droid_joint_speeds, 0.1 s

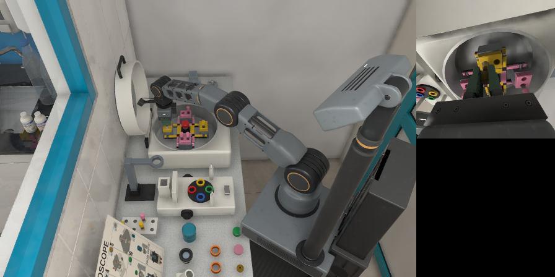R joints 4 65 44 0 71 -39, 687 -40 162, 0 1 -100, 58 -81 -1, 14. Torso joints 557. Base. Camera -54 728 1228, 38 -55 -75, -83 -56 0

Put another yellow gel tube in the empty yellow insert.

[0.00, 0.10, -0.04, 0.00, -0.06, 0.00, 0.89, 0.000, 0.000, 0.000, 0.00]
